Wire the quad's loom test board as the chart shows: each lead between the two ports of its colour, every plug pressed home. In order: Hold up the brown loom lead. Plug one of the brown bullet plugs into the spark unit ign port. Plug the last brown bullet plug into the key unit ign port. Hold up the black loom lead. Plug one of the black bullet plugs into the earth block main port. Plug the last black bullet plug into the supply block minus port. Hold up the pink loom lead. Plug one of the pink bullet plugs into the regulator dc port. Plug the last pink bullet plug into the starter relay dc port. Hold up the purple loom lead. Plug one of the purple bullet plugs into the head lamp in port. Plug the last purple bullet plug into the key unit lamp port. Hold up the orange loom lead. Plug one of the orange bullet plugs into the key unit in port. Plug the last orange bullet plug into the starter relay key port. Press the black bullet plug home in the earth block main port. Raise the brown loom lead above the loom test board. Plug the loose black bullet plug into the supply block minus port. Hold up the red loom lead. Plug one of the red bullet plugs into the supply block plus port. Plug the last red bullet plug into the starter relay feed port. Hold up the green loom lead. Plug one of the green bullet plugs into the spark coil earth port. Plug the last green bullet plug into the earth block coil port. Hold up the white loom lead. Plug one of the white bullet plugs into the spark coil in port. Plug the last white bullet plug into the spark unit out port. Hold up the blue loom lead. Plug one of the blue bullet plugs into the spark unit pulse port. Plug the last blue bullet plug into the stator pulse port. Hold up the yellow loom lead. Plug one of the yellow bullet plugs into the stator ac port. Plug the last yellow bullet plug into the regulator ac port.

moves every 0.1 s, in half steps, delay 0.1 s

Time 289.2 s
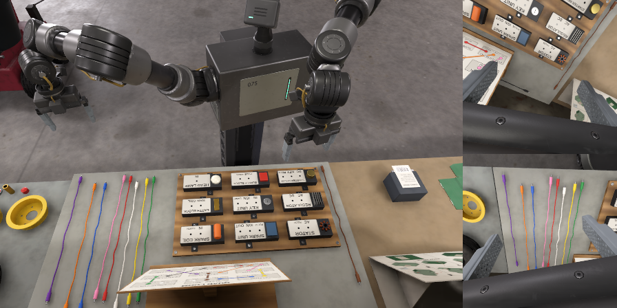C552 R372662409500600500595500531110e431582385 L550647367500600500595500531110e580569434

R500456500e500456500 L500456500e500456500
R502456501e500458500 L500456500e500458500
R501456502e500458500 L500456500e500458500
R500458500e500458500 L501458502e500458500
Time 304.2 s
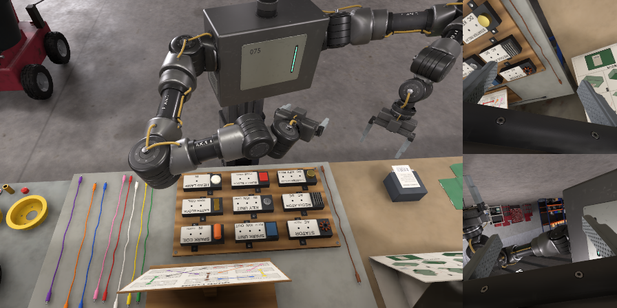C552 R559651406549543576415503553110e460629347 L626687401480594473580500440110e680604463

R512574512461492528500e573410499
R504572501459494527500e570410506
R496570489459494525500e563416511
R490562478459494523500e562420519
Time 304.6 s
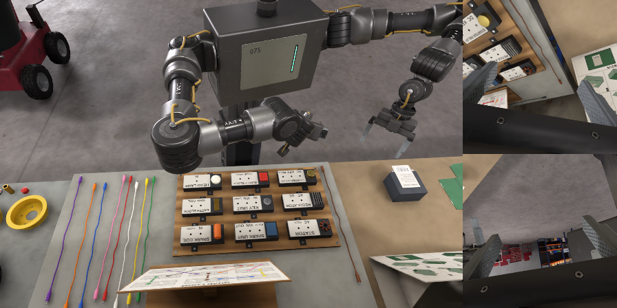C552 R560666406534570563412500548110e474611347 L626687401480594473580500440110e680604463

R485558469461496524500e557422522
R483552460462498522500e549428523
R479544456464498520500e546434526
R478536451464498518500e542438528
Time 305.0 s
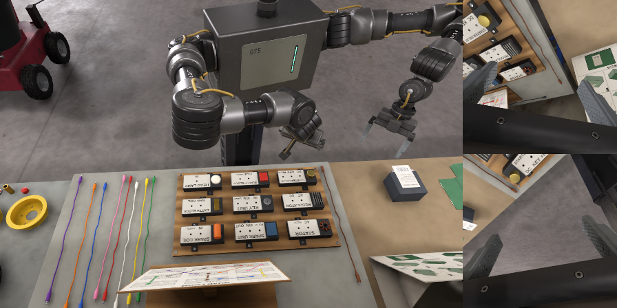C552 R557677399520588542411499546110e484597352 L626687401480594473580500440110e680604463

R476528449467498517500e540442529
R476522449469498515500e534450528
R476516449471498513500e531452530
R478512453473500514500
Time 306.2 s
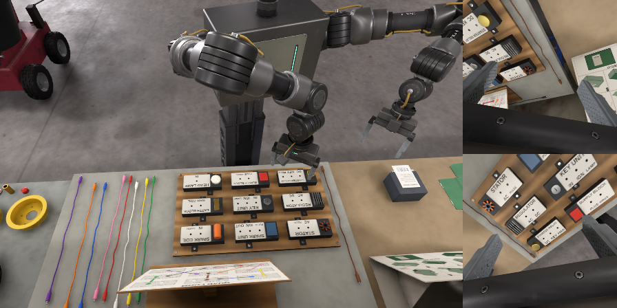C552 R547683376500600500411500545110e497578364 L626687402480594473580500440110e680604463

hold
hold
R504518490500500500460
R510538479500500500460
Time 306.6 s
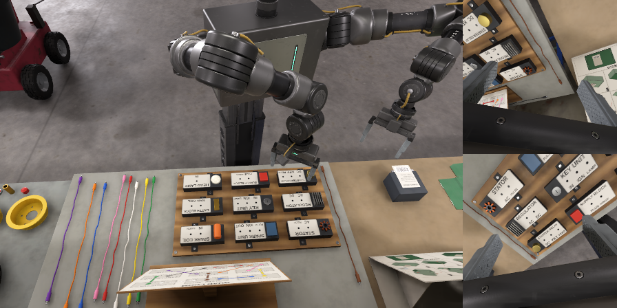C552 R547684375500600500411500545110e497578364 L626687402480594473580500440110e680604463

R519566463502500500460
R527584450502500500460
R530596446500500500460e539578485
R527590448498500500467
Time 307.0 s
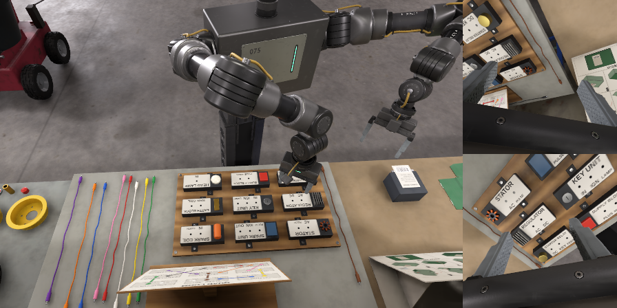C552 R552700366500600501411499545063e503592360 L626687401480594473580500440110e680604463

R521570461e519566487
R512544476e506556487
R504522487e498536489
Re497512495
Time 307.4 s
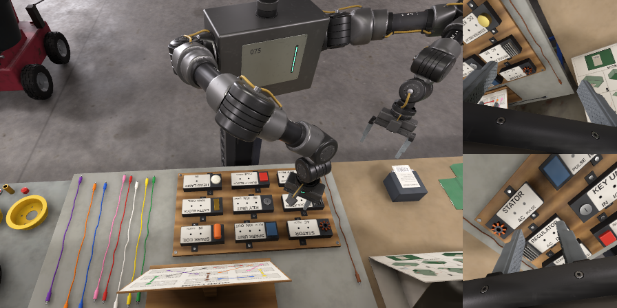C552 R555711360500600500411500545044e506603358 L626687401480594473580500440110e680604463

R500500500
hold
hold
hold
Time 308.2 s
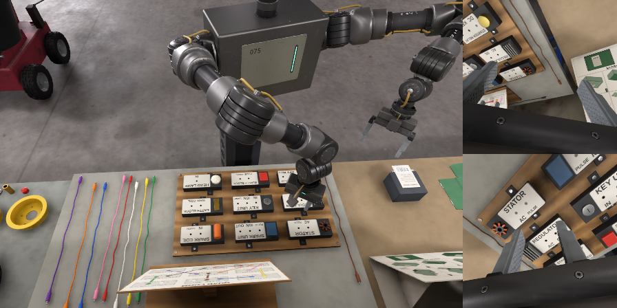C552 R557711361500600500410500543044e508603358 L628687404481594472581500442110e681604468

R503498505500498500500 L503500507 B494500550
R505498505 L505500507500498502500 B492500561
L503500505 B491499569
B490499574
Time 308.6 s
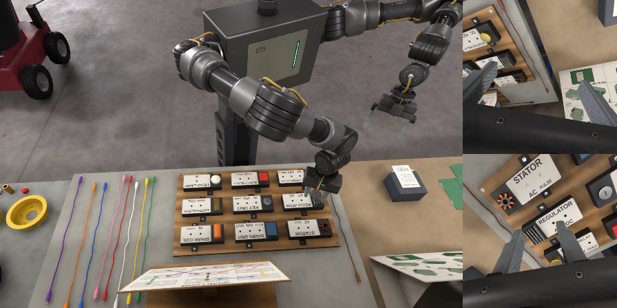C552 R576711372500600500403500526044e528604360 L638687426485594469590500457110e679604498

R499498502 L497498501 B490499576
L497498501 B490499574
B491499569
R498500499 B492499561
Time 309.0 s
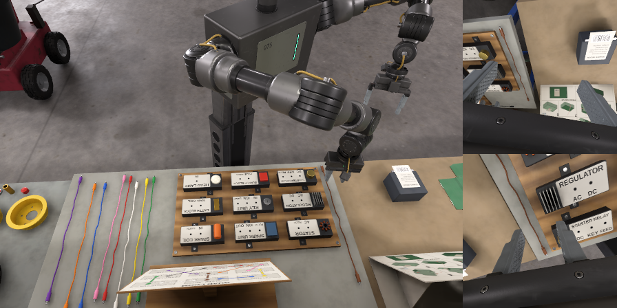C552 R596711390500600500400500505044e551604368 L644687457492594467597500477110e669604535

B494500550
B495500537
R496502495 B497500523
L498500493
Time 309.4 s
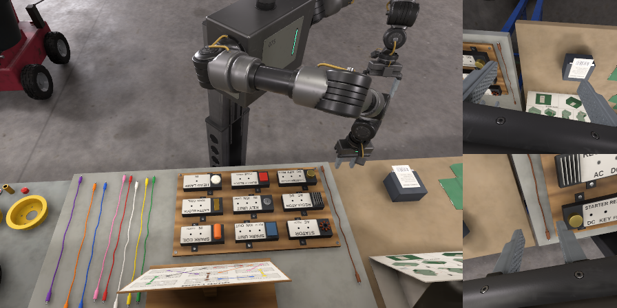C552 R605711402500600500400500493044e563604374 L645687473496594466599500489110e661604554

R497500495 L498500493
hold
L501500498500502500500
hold
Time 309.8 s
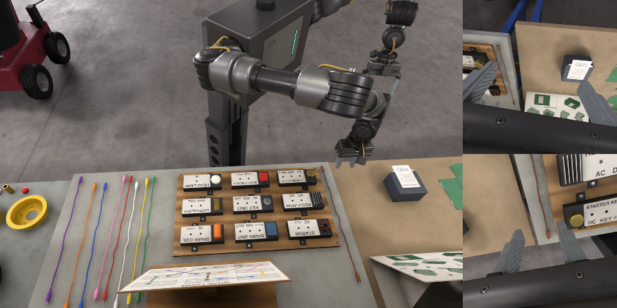C552 R604711401500600500400500493044e563603374 L645687472496594466599500488110e661604554

hold
hold
hold
hold
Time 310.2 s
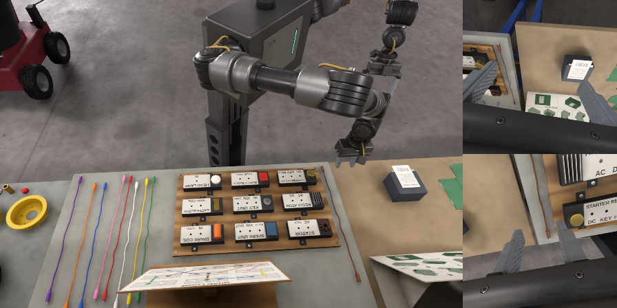C552 R604711401500600500400500493044e563603374 L645687473496594466599500488110e661604554

R498522499
R500546500
R500580500
R501604498e511596496
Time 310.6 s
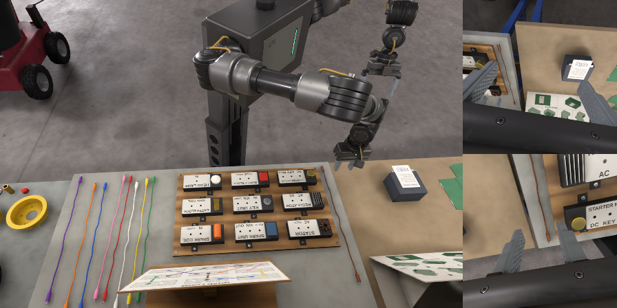C552 R604720401500600500400500493044e565611374 L645687473496594466599500488110e661604554

R498618496500502500500e507612498 Le500498500
R498612496e500614500
R497586497e497586503
R497556500
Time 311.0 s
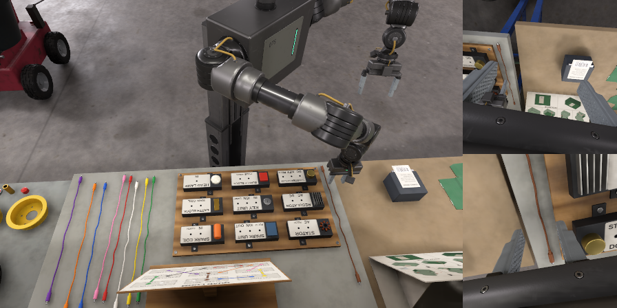C552 R604742400499600501400499494044e565632374 L646687472496594466599500488110e661604554

R500526500
hold
R500500500
hold
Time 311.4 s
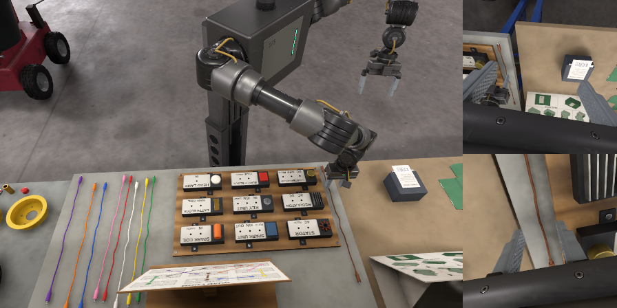C552 R604745401500600500400500494044e565635375 L645687473496594466599500488110e661604554

hold
R500498500500500500480
R500498500
hold
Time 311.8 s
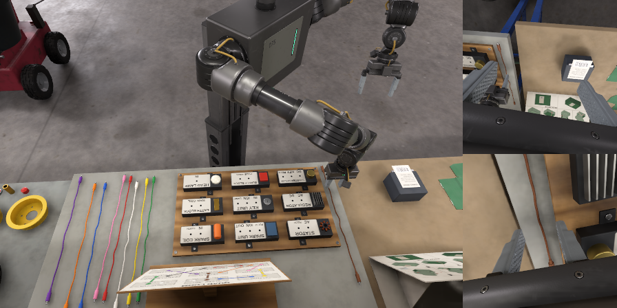C552 R604745401500600500400500494043e565635375 L645687473496594466599500488110e661604554

hold
hold
hold
R501512498
R501532498498502499500e493538502
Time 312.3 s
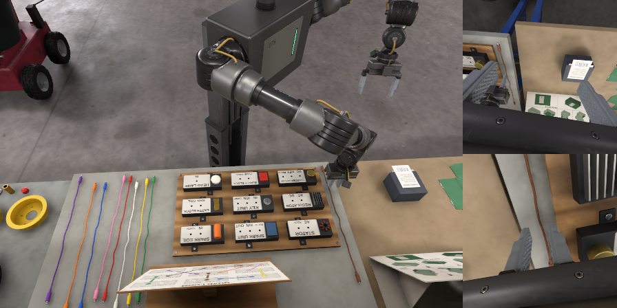C552 R604745400500600500400500494024e565636375 L645687473496594466599500488110e661604554

R501548498e489560504
R501556498500504500500e486566507
R501550498e489554509
R500536500
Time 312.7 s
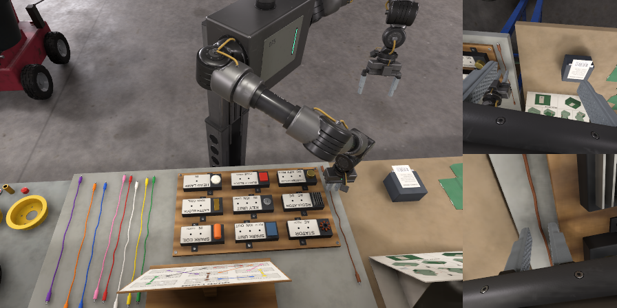C552 R605755400500600500400500496024e563648376 L645687473496594466599500488110e661604554

R500520500
hold
R499504502500500500476
R499504502500500500500
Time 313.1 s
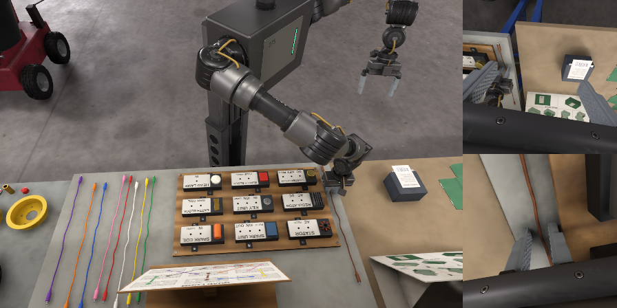C552 R605758400500600500400500496024e563650377 L645687473496594466599500488110e661604554

hold
hold
hold
hold
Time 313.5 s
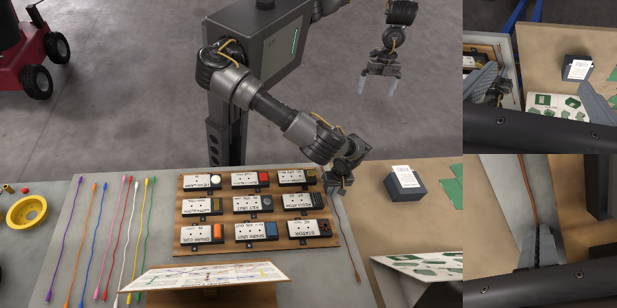C552 R605758400500600500400500496002e563650377 L645687473496594466599500488110e661604554

hold
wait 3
R501482498
R501458498500498500500
R501422498500490500500
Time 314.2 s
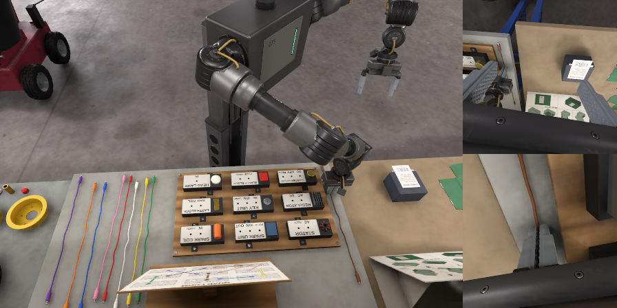C552 R605756400500600500400500496002e563647376 L645687473496594466599500488110e661604554

R500396500500478500500
R500378500500462500500
R499374502502450501500e504390483
R499370502502442501500
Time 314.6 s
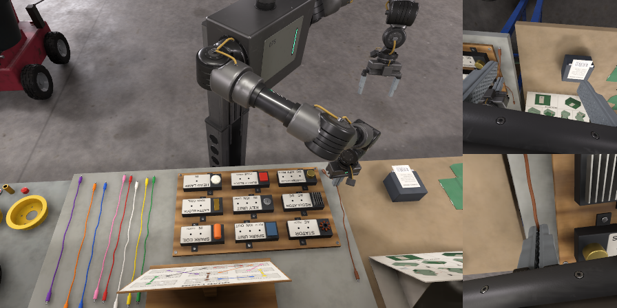C552 R605735400501600500403501476002e563628370 L645687473496594466599500488110e661604554

R500368500500440503500
R500368500500438503500
R498370499502438501500
R500372500500440500500
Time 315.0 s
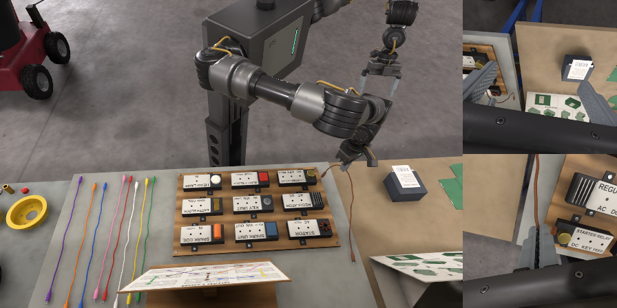C552 R605708400500600500422500438002e560606369 L646687473496594466599500488110e661604554

R498378499500444500500e476396513
R499402502502458501500
R500428500502472501500
R500446500499486502500
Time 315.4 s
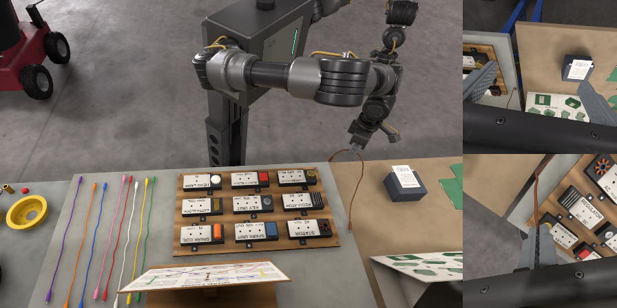C552 R605685400500600500448501415002e556589371 L645687473496594466599500488110e661604554

R501454498
R500454500
R498448499
R498432499
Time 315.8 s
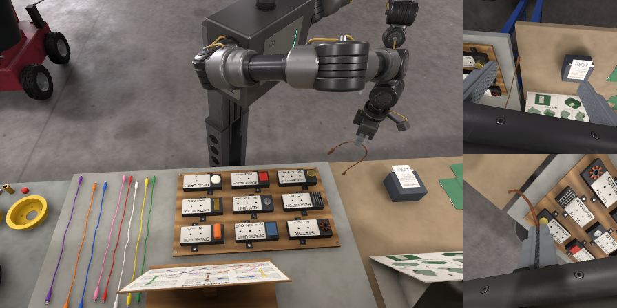C552 R605675400500600500452500412002e553582373 L646687473496594466599500488110e661604554

R496418499
R483416496
R465424492
R442446485e441458477
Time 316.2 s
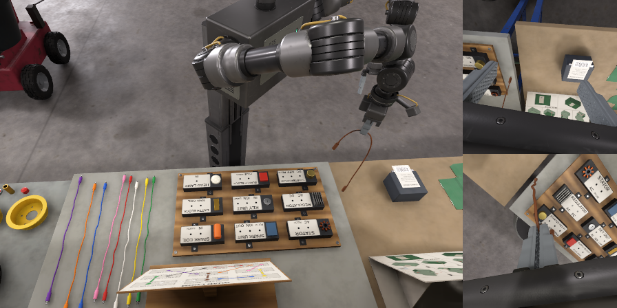C552 R603659400500600500452500413002e546572373 L646687473496594466599500488110e661604554

R426470479e434470463
R416488476e432484453
R414494478502500501500e432492453
R417498477e432494456
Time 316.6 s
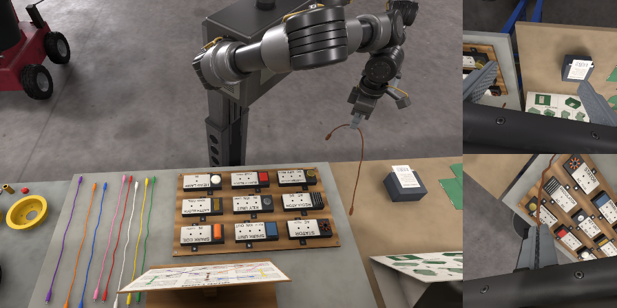C552 R587653395501600500452500413002e532567365 L645687473496594466599500488110e661604554

R417496480e431494460
R417496480e429494464
R416496479
R414496478
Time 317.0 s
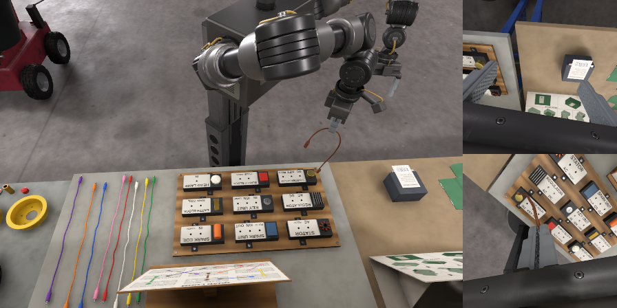C552 R570653391501600500452500412002e517566357 L646687473496594466599500488110e661604554

R419496479
R432498482
R451498487
R474498494
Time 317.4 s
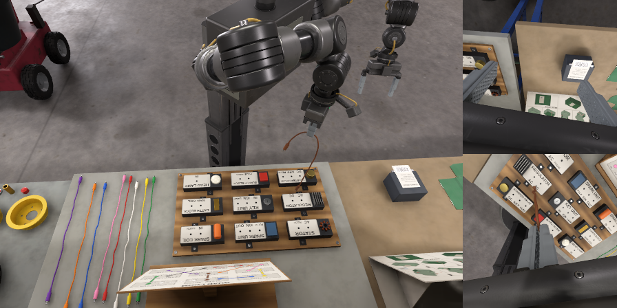C552 R555652387500600500452500413002e504567352 L645687472496594466599500488110e661604554

hold
hold
hold
hold
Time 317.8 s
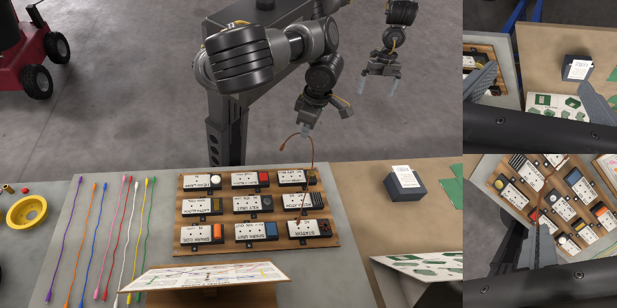C552 R553652387500600500452500413002e503567351 L645687473496594466599500488110e661604554

hold
B500500503
B500500513
B500500527
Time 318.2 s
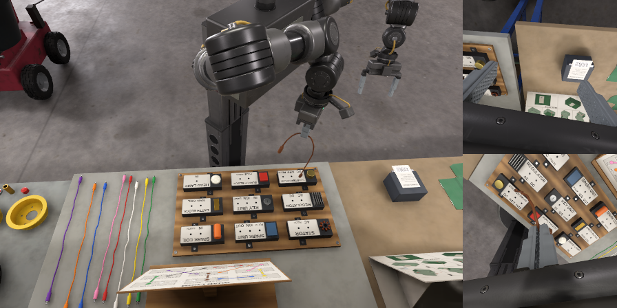C552 R553652386500600500452500412002e505567351 L645687473496594466599500488110e660604556

R503498503500498500500 L502500504 B500500541
B500500552
B500500563
L500500503 B500500571
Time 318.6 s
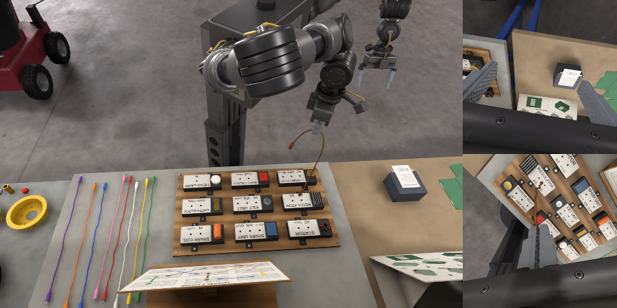C552 R566652392500600500464500407002e524567351 L646687490500594466600500501110e649604576

R501500502 B500500576
L500500503 B500500577
B500500576
L498500501 B500500573
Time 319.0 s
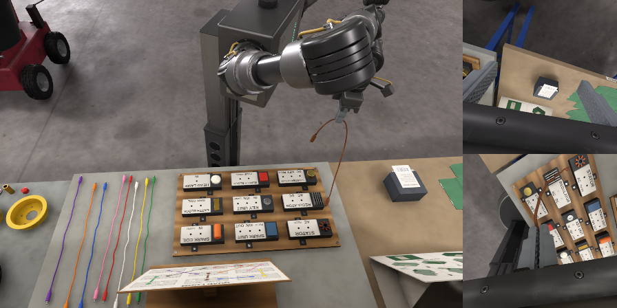C552 R586652405500600500486500401002e555567356 L642687518508594466597500523110e625604603

B500500566
R497500499 B500500557
R497500497 L498498496 B500500547
B500500535
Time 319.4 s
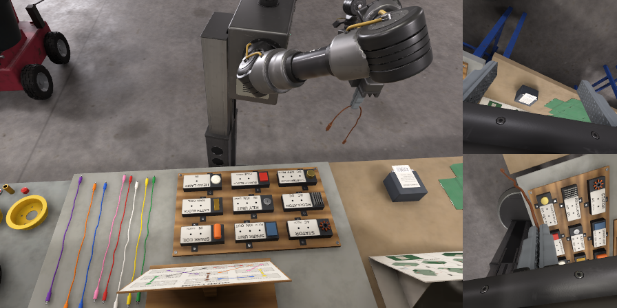C552 R599652420500600500504500400002e577567365 L634687541514594468591500541110e603604620

R499500496 L501500496 B500500520
B498500507
R498500494 L501500496 B491500500
L499498496 B481500499
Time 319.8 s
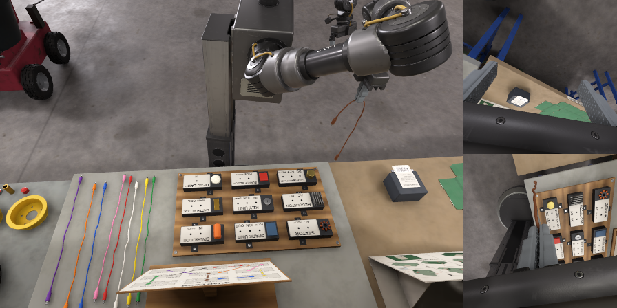C552 R602652424500600500509500400002e579567367 L631687547515594469589500545110e597604623

B470500500
B459500500
B449500500
B442500501
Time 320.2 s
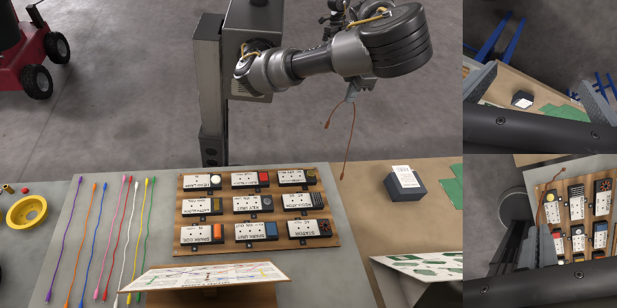C552 R589652425500600500509500400002e563567369 L618687548515594469589500545110e582604625

B436500501
B434500500
B432500500
B432500500
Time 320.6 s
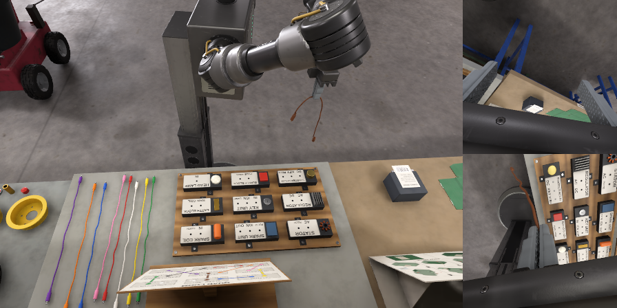C552 R562652429500600500509500400002e536567373 L590687552515594469589500545110e554604629

B434500500
B440500500
B447500500
B455500500
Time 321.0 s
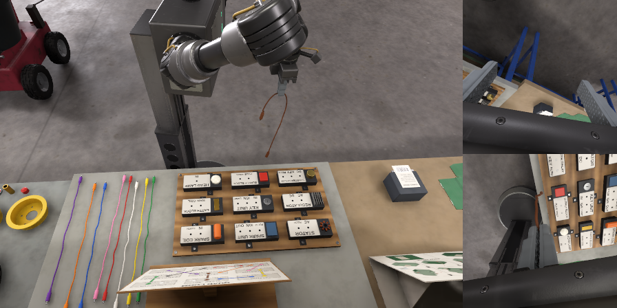C552 R534651433500600500509500400002e511567376 L563686556516594469589500545110e529604632

B465500500
B475500500
B487500500
B496500498
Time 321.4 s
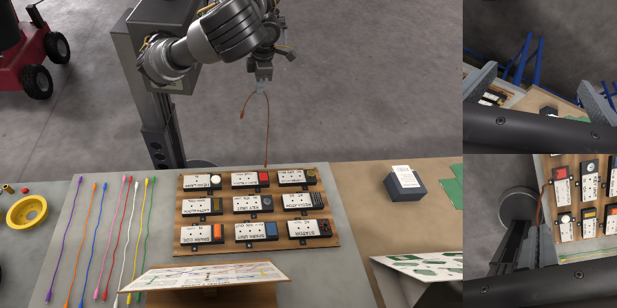C552 R521652435500600500509500400002e499567378 L550686558516594469589500545110e518604634

B500500491
B501500482
B501500472
R495500497500502500500 L497498497 B500500464
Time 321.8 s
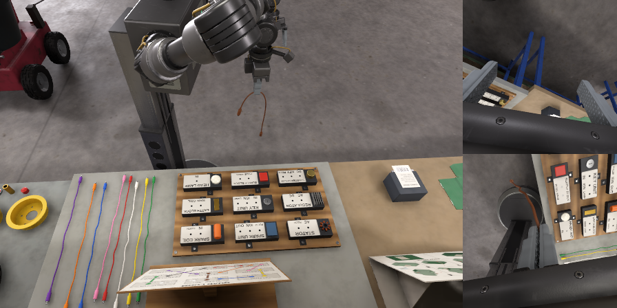C552 R520652432500600500506500400002e494567375 L553687554514594469591500542110e524604630

B500500456
R497498497 L499498496 B500500448
B500500441
B500500434
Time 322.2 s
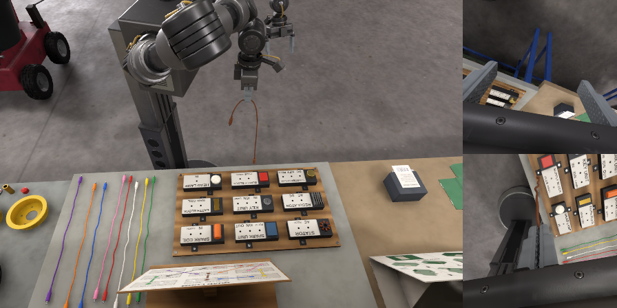C552 R509652421500600500492500400002e475567368 L559687538510594467595500530110e543604615

R499500498 B500500430
B500500425
L497498499 B500500420
B500500417
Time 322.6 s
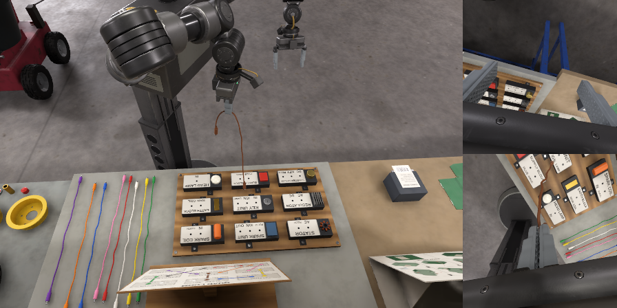C552 R492652407500600500471500404002e447567362 L565687511503594466600500509110e566604590

L499500498 B500500416
B500500415
B500500414
R497500500 B500500415
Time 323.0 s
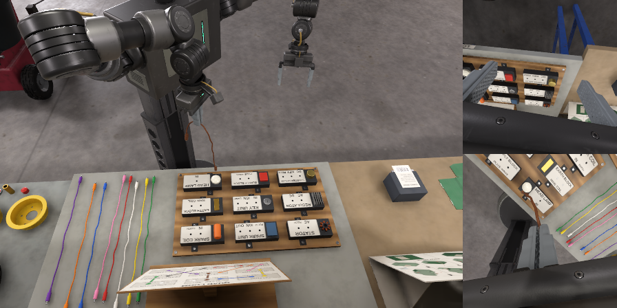C552 R468652396500600500449500414002e413567364 L564687479494594466599500484110e584604555

B500500418
B500500421
B500500424
B500500430
